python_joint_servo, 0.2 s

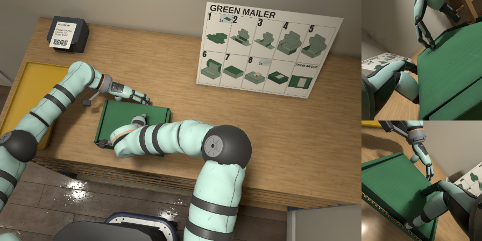R joints 113 35 -113 110 80 -67 131, 466 -31 86, -10 0 -99, 99 -2 -10, 76, tips 13 -6 104, 18 82 106, 4 85 105. L joints 68 20 -45 36 136 -82 -57, 586 17 38, -8 -35 -93, -3 94 -35, 81, tips 14 6 102, 18 -89 103, 4 -90 105. Torso joints 260. Base. Camera 214 -200 950, 34 5 -94, 14 -99 0
right.servo_j([1.969, 0.616, -1.978, 1.928, 1.404, -1.176, 2.294])
right.gripper.move(0.076)
right.move_thumb(0.013, -0.006, 0.104)
right.move_index(0.018, 0.082, 0.106)
right.move_middle(0.004, 0.085, 0.105)
left.servo_j([1.190, 0.341, -0.778, 0.631, 2.381, -1.427, -0.988])
left.gripper.move(0.081)
left.move_thumb(0.014, 0.006, 0.102)
left.move_index(0.018, -0.089, 0.103)
left.move_middle(0.004, -0.090, 0.105)
torso.move(0.260)
base.move(0.000, 0.000, 0.000)

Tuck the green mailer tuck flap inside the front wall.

right.servo_j([1.972, 0.621, -1.975, 1.929, 1.417, -1.171, 2.280])
right.gripper.move(0.077)
right.move_thumb(0.013, -0.007, 0.104)
right.move_index(0.018, 0.085, 0.105)
right.move_middle(0.004, 0.084, 0.106)
left.servo_j([1.195, 0.344, -0.775, 0.624, 2.384, -1.432, -0.987])
left.move_thumb(0.014, 0.006, 0.103)
left.move_index(0.018, -0.084, 0.105)
left.move_middle(0.003, -0.089, 0.105)
